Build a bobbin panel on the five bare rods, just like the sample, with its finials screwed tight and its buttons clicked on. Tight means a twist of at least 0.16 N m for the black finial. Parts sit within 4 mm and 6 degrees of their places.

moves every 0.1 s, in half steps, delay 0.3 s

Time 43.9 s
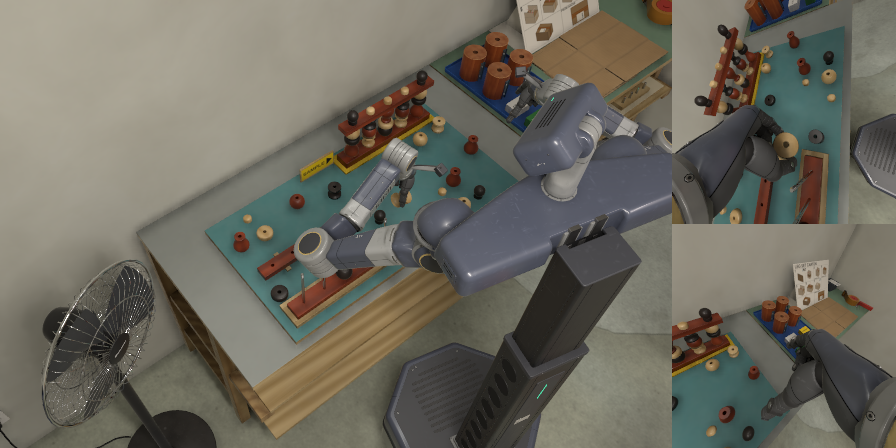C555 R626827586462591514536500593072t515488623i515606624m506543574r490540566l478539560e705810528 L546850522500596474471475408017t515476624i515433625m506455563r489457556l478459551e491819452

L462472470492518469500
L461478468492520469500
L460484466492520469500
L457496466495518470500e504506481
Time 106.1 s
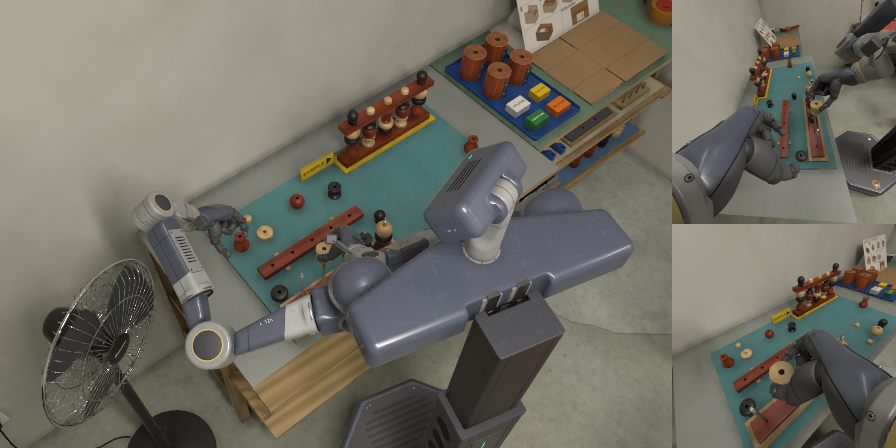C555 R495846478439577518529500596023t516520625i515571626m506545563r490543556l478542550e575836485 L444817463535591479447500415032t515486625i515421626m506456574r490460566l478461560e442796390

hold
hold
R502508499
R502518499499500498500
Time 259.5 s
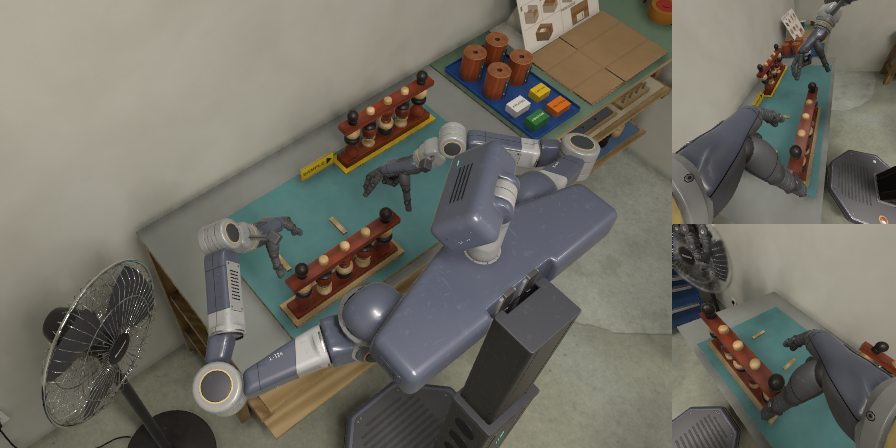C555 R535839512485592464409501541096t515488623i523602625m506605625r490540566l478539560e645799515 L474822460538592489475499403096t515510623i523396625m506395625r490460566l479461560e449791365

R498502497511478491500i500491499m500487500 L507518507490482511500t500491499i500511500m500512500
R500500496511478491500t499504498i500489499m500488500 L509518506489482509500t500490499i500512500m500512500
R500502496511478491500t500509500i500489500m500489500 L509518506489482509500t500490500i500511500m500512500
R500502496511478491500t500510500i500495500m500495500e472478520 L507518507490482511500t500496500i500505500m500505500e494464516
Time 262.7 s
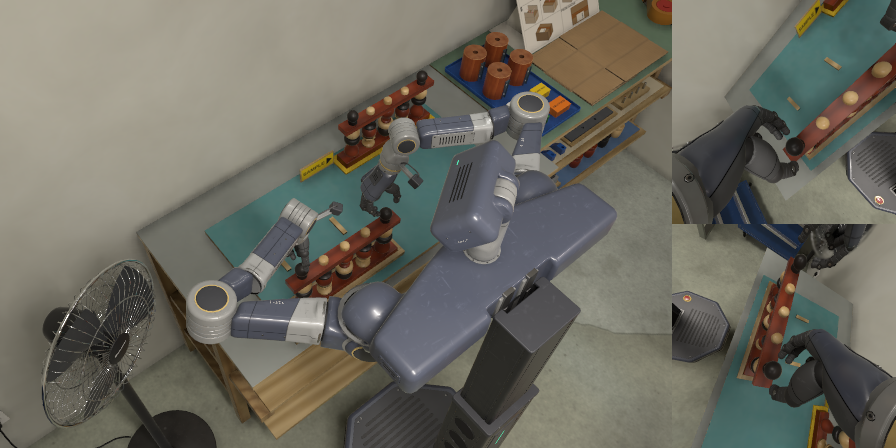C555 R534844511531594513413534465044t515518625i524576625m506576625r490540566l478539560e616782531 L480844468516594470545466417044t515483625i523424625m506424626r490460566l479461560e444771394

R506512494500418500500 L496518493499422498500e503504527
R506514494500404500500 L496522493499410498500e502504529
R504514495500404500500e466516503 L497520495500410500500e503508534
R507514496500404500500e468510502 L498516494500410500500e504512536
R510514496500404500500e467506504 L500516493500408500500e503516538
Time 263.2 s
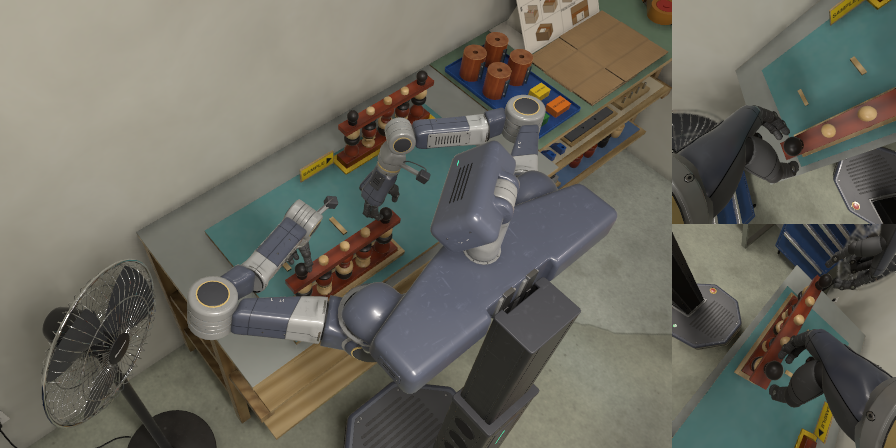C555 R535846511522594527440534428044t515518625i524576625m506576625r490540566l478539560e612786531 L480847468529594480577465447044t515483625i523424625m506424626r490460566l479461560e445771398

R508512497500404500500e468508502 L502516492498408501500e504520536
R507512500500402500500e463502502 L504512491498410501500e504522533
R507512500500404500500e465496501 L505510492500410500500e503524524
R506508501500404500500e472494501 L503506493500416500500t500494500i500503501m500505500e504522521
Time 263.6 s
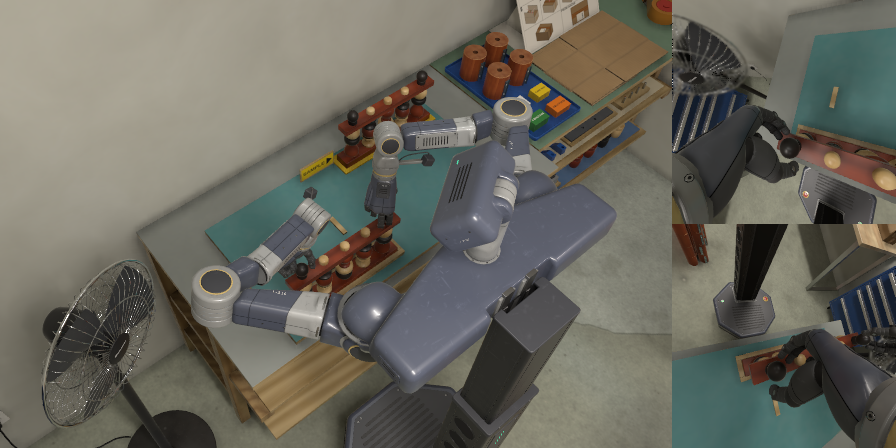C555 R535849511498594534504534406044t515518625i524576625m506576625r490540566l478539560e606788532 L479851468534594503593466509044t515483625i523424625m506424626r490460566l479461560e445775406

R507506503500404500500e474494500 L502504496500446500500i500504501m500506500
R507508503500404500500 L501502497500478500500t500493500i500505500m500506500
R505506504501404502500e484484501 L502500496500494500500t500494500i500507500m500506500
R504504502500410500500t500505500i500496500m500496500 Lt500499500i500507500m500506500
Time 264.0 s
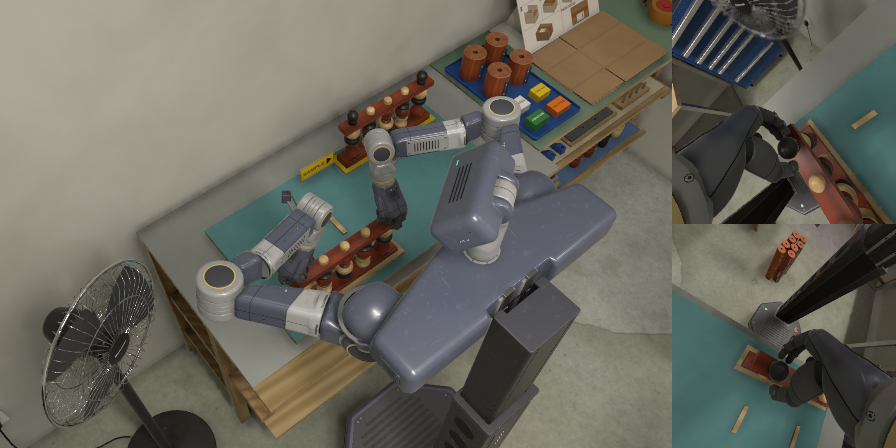C555 R535851511476594524567534434044t515518625i524576625m506576625r490540566l478539560e600787532 L479853467527594521574466558037t515479625i523426626m506428626r490460566l479461560e446779410

R501502502500442500500i500495500m500495500 Lt500500499i500506499m500501499
R500500500500478500500t500505500i500495500 Lt501493499i500502499m500502499
R502500499t500505500i500495500m500495500 Lt501486497i500503499m500504498r500500498l500500498
Rt500505500i500495500m500495500 Lt502481496i499506499m500507498r500500497
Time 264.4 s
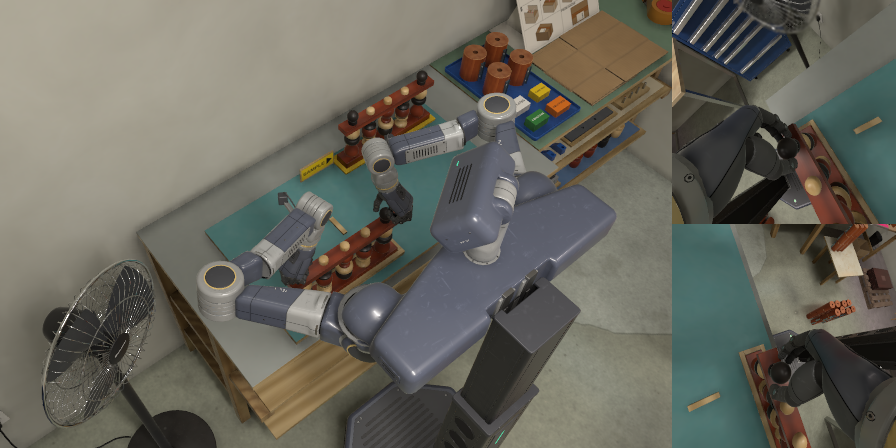C555 R535853511466594505593534486036t515522625i524572625m506572625r490540566l478539560e598785532 L479853467526594522572466560032t515479625i524433626m506432626r490460566l479461560e446779410

R502500496500500500500t500500499i500495500m500495500 Lt502481495i499507498r500500497l501500497
Rt500502499i500499500m501500500 Li499508498m500508498r500500497
Rt500509498i500498499m500498499r500500499l501500499 Lt502483496m500508497r500500497l501499497
Rt501515497i499496498m500496498r500500497l501500497 Lr500500497
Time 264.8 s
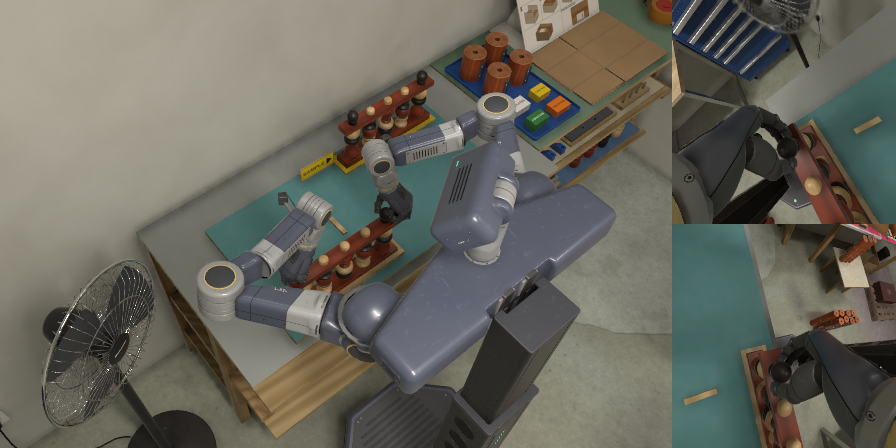C555 R536853511466594504593534487031t515522625i524568626m506569626r490540566l478539560e597785532 L480853467526594522572466560029t515476625i524432626m506432625r490460563l479461558e446779410

Rt501517496i499494498m500494497 Lr500500497l500500498
R502498499m500494498r500500497l501500497 Lr500500497l500500498
R502498499500508500500r500500497l500500498 L500498500500508500500
R501498494500550500500t500515497r500500497l500500498e502508499 L498498501500550500500r500499498l500499498e498488489
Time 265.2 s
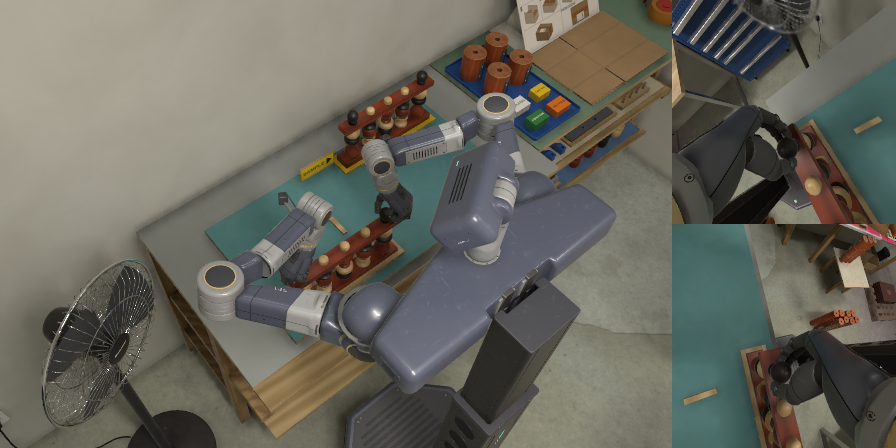C555 R535853511466594504593534487029t516524624i524567625m506569625r490540564l479540557e597785532 L480853467526594522572466560029t515476625i524432626m506432625r490460560l479460554e446779410

R499498491500594500500t501515497r500500497l500500498 L498500504502592499500e497478481
R496498490501612502500 L498498508502612499500
R496500490500614500500r500501497l500501498 L501498509503616501500t501483496m500507498r499499499l500499499e496480467
R495500492500616500500e527518497 L504498507503616501500e497484466
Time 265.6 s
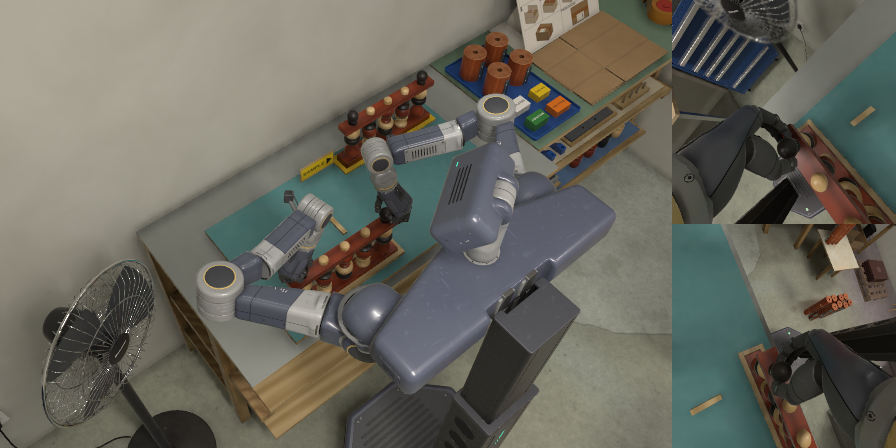C555 R535853511470594516582534454029t515525624i524568625m506569625r490540561l479540555e598786532 L480853467533594511589466530029t515476625i524432626m506433625r491459557l479459552e445777408

R494498494500616500500e531512497 L504498507501616502500e496490464
R493500497500616500500r500501498l500501498e536512496 L507500507500616500500r500499499e497496469
R493500497501616502500 L508498505500616500500e497500469
R493498500501612502500e536502496 L509498504502612499500e497504473
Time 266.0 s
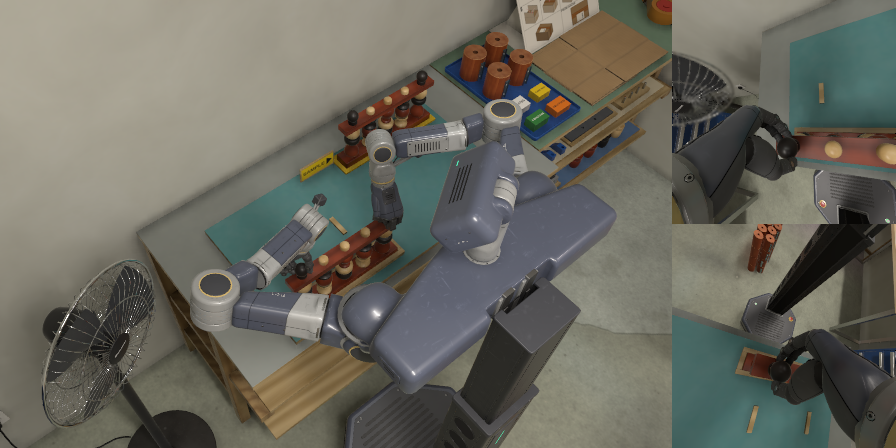C555 R535853511495594534516534407028t515524624i524568625m506568625r490541558l479541553e604790532 L479853468529594482579466450029t515476625i524432626m506433625r490458557l478458551e444773400

R494498502499606503500t503515497i499493499r499501499 L511498502502608499500e497510481
R494500502501604502500 L510498501502606499500e498516494
R495500503501606502500 L511498498502606499500e498520497
R496500505501606502500 L512500497500606500500e498526508
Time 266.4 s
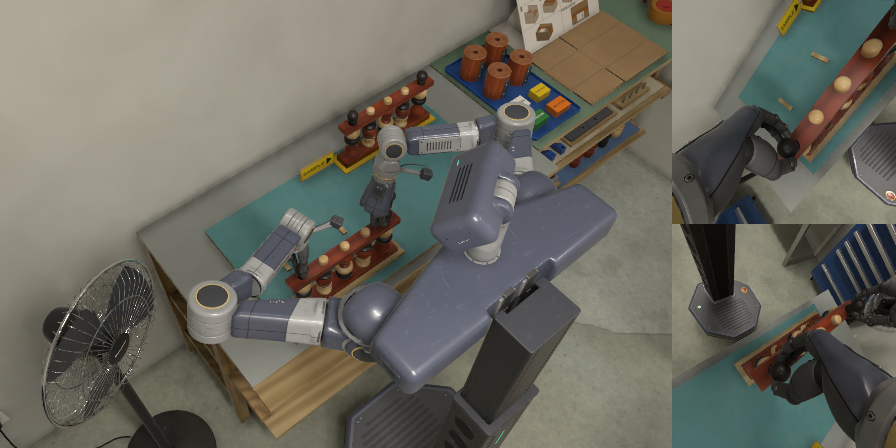C555 R535853511524594524434534434028t515524625i524567625m506567625r490542556l478541551e612791531 L480853468502594465505465406029t515476625i524433626m506433625r490458556l478458551e444774395

R499498506500608500500 L511498495500608500500e499528513
R499498506500610500500 L510500494500612500500e501528523
R502498506503610501500 L509500492500612500500e501528528
R503500505503612501500 L508500490499612498500e504520536
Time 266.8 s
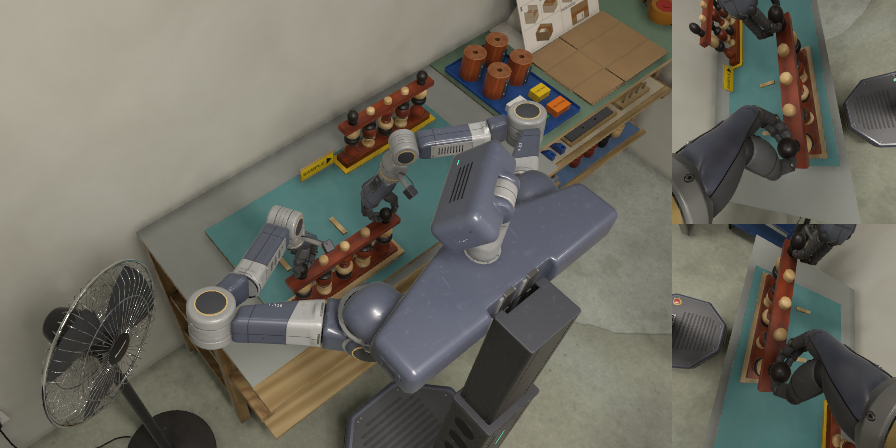C555 R534853511535594502406535493028t514523625i524566625m506567625r490542556l478542551e617788530 L480853468479594473442466426029t516477625i524433626m506433625r490458556l478458551e444778395

R503498505502614499500t504517496m500496499r500501500 L507498488499616498500e505516537
R505498504502616499500 L504498488498618501500e505510537
R507500503502616499500 L501500487498618501500e507502541
R508498502502616499500 L500500488498616501500e507496536
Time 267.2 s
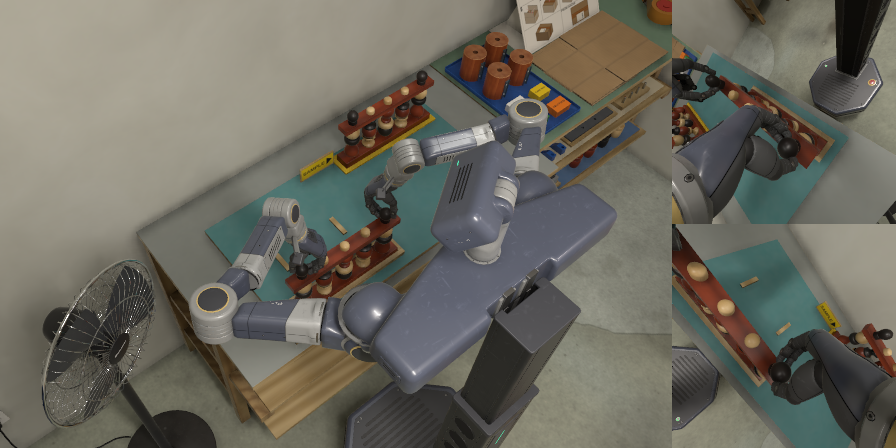C555 R535853512524594475434535567028t514524625i524566625m506567625r490542556l478542551e615788531 L481853468466594499406466495029t516477625i524433626m506433625r490458556l478458551e444783401

R507498500502616499500 L498500489498616501500e507492536
R506500498502616499500t505516496 L495500492498618501500t498483496m500506498r500499500e507490529
R508500497502616499500e456506502 L493500493499618503500e507488526
R505500497501594497500t503509498i499497499m500497499e463478505 L496500493499596503500t499490498i499504499m500503499e506488517
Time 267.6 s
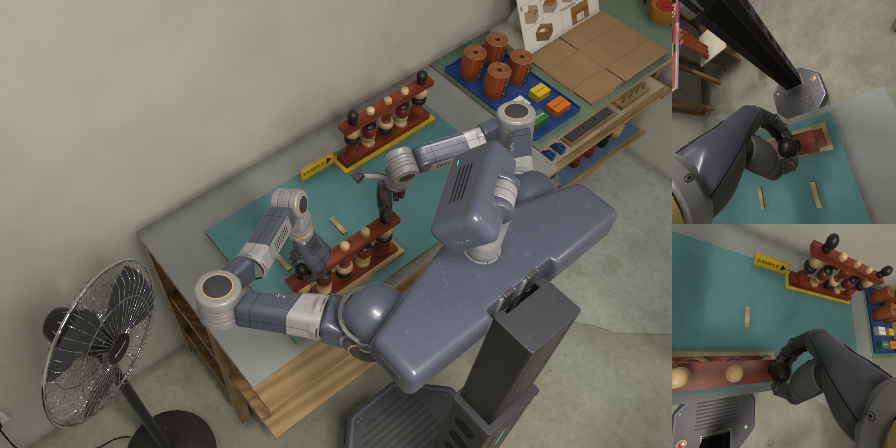C555 R535853512492594466521535591028t514524625i524567625m506567625r490543556l478542551e608792531 L481853467481594529445465576029t517477625i524433626m506433625r490458556l478458551e445782409

R503500498501550497500t500501500i500499500m500499500 L500500496498552501500t501499500i500501500m500501500r500501500
R501498502500494500500t499498500i500501500m500501500e498484501 L501498497498494501500t501502500i500499500m500499500
R498498504500434500500t500497500i500503500m500503500e515474502 L504498500498434501500t500503500i500497500m500497500
R495498503500396500500t500497500i500504500m500504500 L507500500498396501500t500503500i500496500m500496500
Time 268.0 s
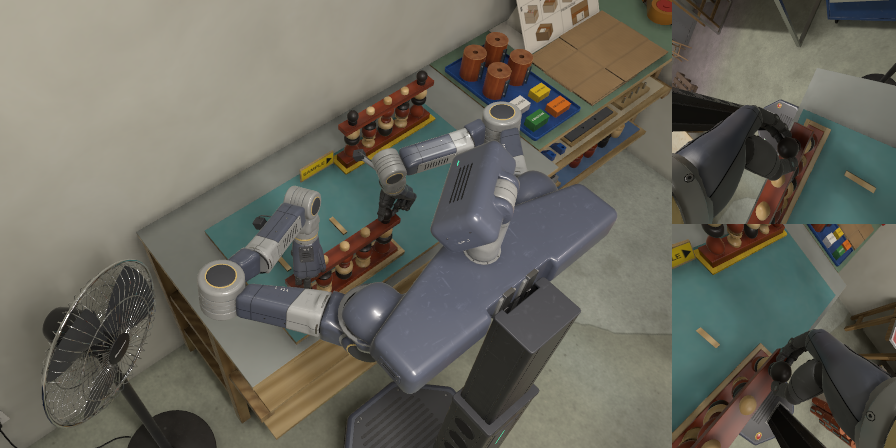C555 R535853512476594476565534567029t514524625i524567625m506568625r490543556l478542551e601791532 L480853467499594535494465594030t516477625i524432626m506433625r490457556l478458551e446780412

R494500502500386500500t500496500i500506500m500505500r500499502l500499501e533474500 L508500502498386501500t500503500i500495500m500495500r500500502l500501501e498514482
R493500497500384500500t500498500i500504500m500503500r500500504l500499503 L507498503500386500500t499501500m500496500r500500504l501502503
R495498496500384500500t501500500r500499503e536478496 L507498503500384500500r500501503l501503504e493506471
R495498496501384502500r500498506l501499506 L505500504500384500500r500501506l500501505
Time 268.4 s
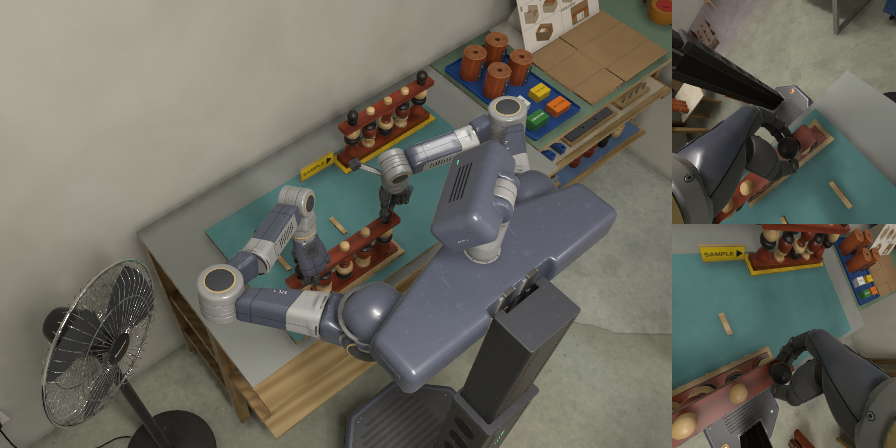C555 R535853512500594465500535594039t514519625i524573625m506573625r490542557l478541552e607785532 L481853468474594523430466563039t516481625i524427626m507427626r490458557l478459552e446783409

R496498493501384502500i499500500e530490495 L500498504500384500500e493494464
R496498490501386502500r500499505l500500503e522494498 L500498504500386500500r500501504l500500503
R497500492500388500500r500500502l500500502e513500499 L499500506500388500500r500500502
R500500493500388500500r500500502e506506501 L498500504500390500500r500500502l501500502
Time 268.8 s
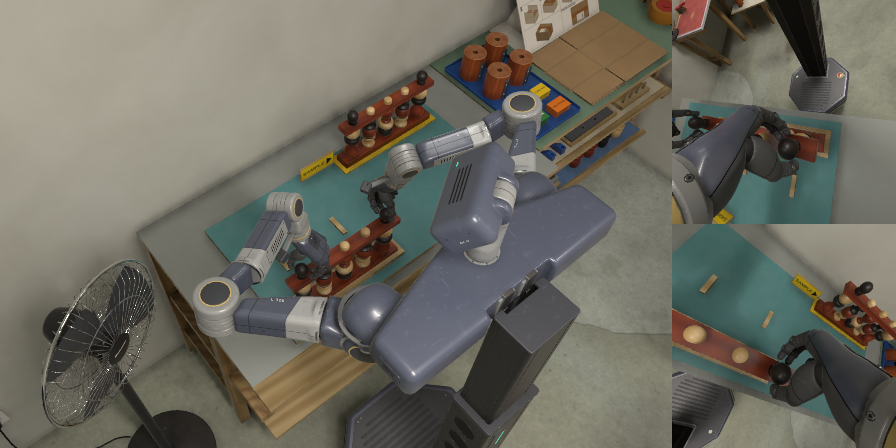C555 R534853512524594475434535566040t515519625i524574625m506574625r490540563l478540557e614782531 L481853468466594498406466495040t515481625i524426626m507426626r490459563l478461557e444783402

R502498492501388502500 L495498503502390499500
R504498491501390502500 L495498503502390499500
R504498491501392502500e483516504 L497498502499392498500e500472493
R505500492500394500500e474512505 L496500498499394498500e501484497
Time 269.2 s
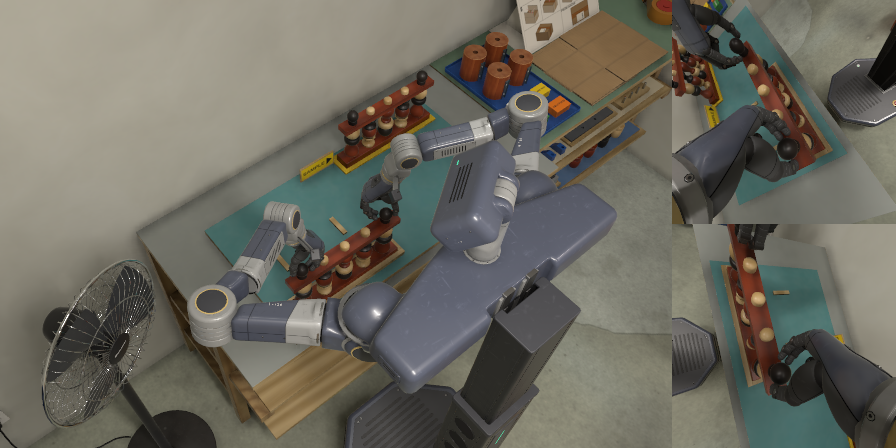C555 R534853511534594502406534493039t515519625i523574625m506574625r490540566l478540559e616783531 L480853468478594473442466426040t515481625i524426626m507426626r490459566l479461559e444779395

R506500494500394500500e467514504 L496500498500394500500
R507500493500394500500e467512504 L494500499500392500500
R510500496501390502500e462508503 L495498496500390500500
R509500499501386502500e462502503 L496498493500386500500
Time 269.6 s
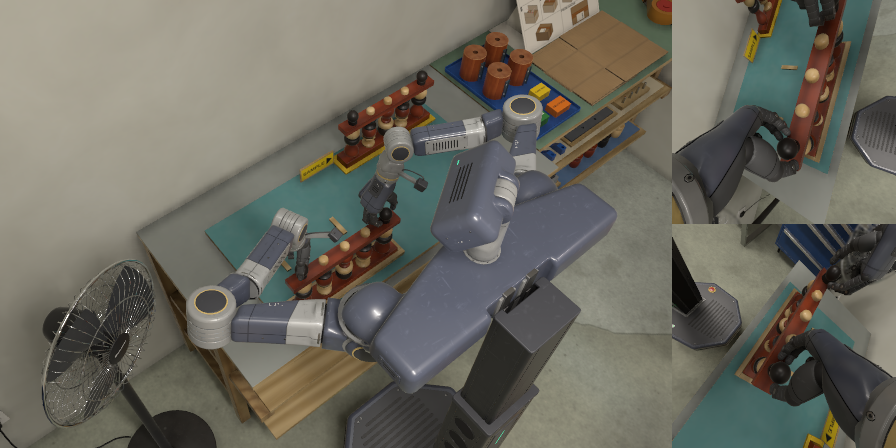C555 R534853511522594526441534427039t515519625i523574625m506574625r490540566l478540559e611786532 L480853468505594466514466407040t515481625i524426626m507426626r490459566l479461559e444775394

R509498499500384500500e462498503 L497500492500384500500
R510498501502384499500e463496502 L497500492499384498500
R508500502502384499500e465492501 L499500491499384498500
R507500503500384500500e469484501 L502498492500384500500e506528539
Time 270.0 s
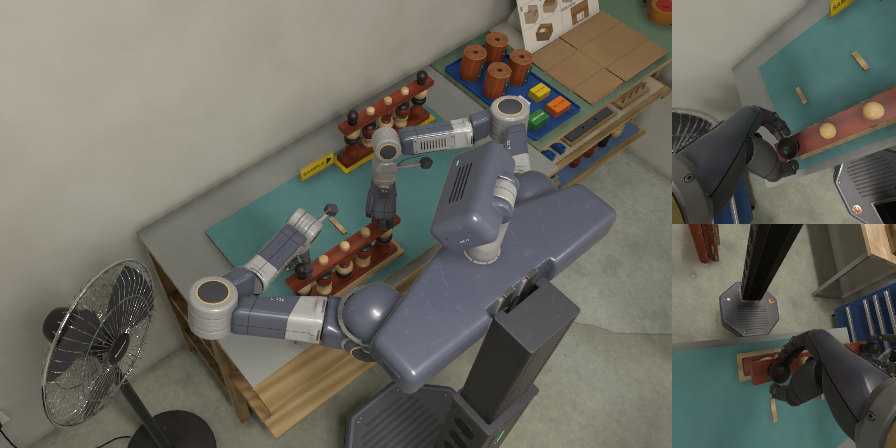C555 R535853511493594533517534407039t515519625i523574625m506574625r490540566l478540559e604787532 L480853468529594482580466450040t515481625i524426626m507426626r490459566l479461559e444774400

R506500506500384500500 L504500491498384501500
R506498506500388500500t500504500i500497500m500498500e483482499 L505500492500386500500t500496500i500504500m500503500e506532527
R502498503500424500500t500506500i500495500m500495500 L504498495500422500500t500493500i500506500m500506500
R502500499500468500500t500506500i500495500 L502498496500468500500i500506500
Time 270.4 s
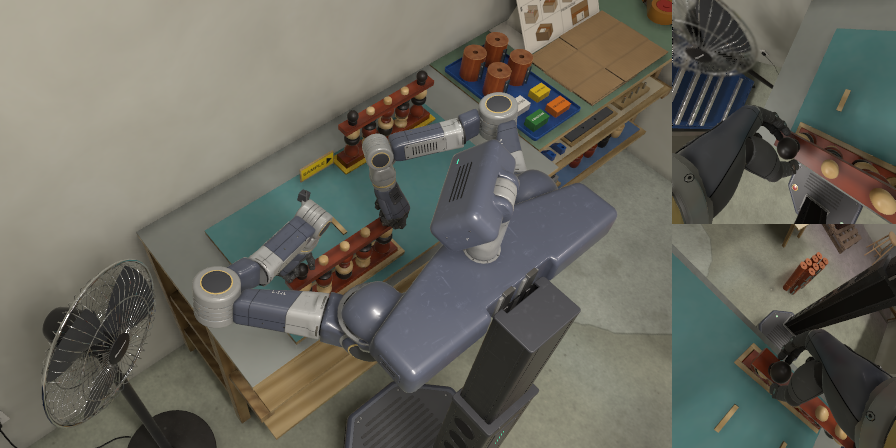C555 R535853511470594516583534455039t515519625i523574625m506574625r490540566l478540559e598784532 L480853467532594511589466531040t515481625i524426626m507426626r490459566l479461559e445780407

R501500497500492500500t500501500i500495500m500495500 L501500497500492500500t500499500i500506500m500506500
Ri500495500m500495500 L501500497t500499499i500502500m500506500
Rt500502499i500499500m501500500 Lt500493498i499502499m500501499
Rt500509498i500498499m500499499r500500499 Lt501486497i499504498m500502498r500500498l500500499
